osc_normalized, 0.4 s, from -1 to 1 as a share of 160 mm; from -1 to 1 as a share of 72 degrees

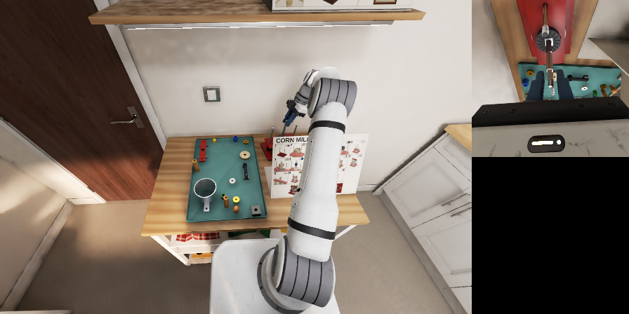R 706 -138 1068, -7 33 -94, -98 -20 0, 20. Base. Head -2 50. Camera 1 147 1638, 65 -2 -76, -4 -100 0

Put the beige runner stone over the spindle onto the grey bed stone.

[-0.010, 0.038, 0.234, 0.004, 0.001, 0.021, -0.10, 0.000, 0.000, 0.000, 0.000, 0.000]
